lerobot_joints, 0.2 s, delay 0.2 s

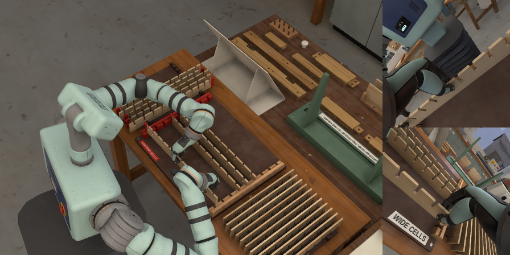R joints 44 42 -37 137 79 -130 106, 409 -121 85, 0 0 -100, 98 17 0, 14, tips 13 27 104, 18 53 105, 4 54 105. L joints 75 34 -61 91 -108 124 45, 378 49 83, -6 0 -100, 96 26 -6, 1, tips 12 -32 104, 17 -45 106, 4 -47 105. Torso joints 249. Base. Camera -51 -904 1585, 28 55 -78, 89 -46 0
{"right_j1.pos": 43.9, "right_j2.pos": 41.9, "right_j3.pos": -36.9, "right_j4.pos": 136.7, "right_j5.pos": 79.5, "right_j6.pos": -129.9, "right_j7.pos": 105.8, "right_grip.pos": 17, "right_thumb_x.pos": 12.7, "right_thumb_y.pos": 26.8, "right_thumb_z.pos": 104.3, "right_index_x.pos": 18.0, "right_index_y.pos": 52.6, "right_index_z.pos": 105.1, "right_middle_x.pos": 3.6, "right_middle_y.pos": 53.8, "right_middle_z.pos": 105.0, "left_j1.pos": 74.8, "left_j2.pos": 34.1, "left_j3.pos": -60.5, "left_j4.pos": 90.7, "left_j5.pos": -108.2, "left_j6.pos": 124.2, "left_j7.pos": 45.1, "left_grip.pos": 2, "left_thumb_x.pos": 11.9, "left_thumb_y.pos": -32.0, "left_thumb_z.pos": 104.4, "left_index_x.pos": 17.5, "left_index_y.pos": -45.4, "left_index_z.pos": 105.9, "left_middle_x.pos": 3.7, "left_middle_y.pos": -46.8, "left_middle_z.pos": 104.8, "t1.pos": 248.6, "forward.pos": 0.0, "left.pos": 0.0, "turn_left.pos": 0.0}

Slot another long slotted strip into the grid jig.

{"right_j1.pos": 43.5, "right_j2.pos": 41.7, "right_j3.pos": -37.0, "right_j4.pos": 136.7, "right_j5.pos": 78.8, "right_j6.pos": -129.5, "right_j7.pos": 105.5, "right_grip.pos": 0, "right_thumb_x.pos": 12.7, "right_thumb_y.pos": 33.7, "right_thumb_z.pos": 104.5, "right_index_x.pos": 18.0, "right_index_y.pos": 44.7, "right_index_z.pos": 105.4, "right_middle_x.pos": 3.6, "right_middle_y.pos": 46.1, "right_middle_z.pos": 105.1, "left_j1.pos": 74.8, "left_j2.pos": 34.1, "left_j3.pos": -60.5, "left_j4.pos": 90.7, "left_j5.pos": -108.2, "left_j6.pos": 124.3, "left_j7.pos": 45.2, "left_grip.pos": 0, "left_thumb_x.pos": 13.6, "left_thumb_y.pos": -43.2, "left_thumb_z.pos": 101.3, "left_index_x.pos": 17.1, "left_index_y.pos": -37.5, "left_index_z.pos": 102.7, "left_middle_x.pos": 3.8, "left_middle_y.pos": -42.3, "left_middle_z.pos": 102.9, "t1.pos": 248.7, "forward.pos": 0.1, "left.pos": -0.1, "turn_left.pos": 0.0}
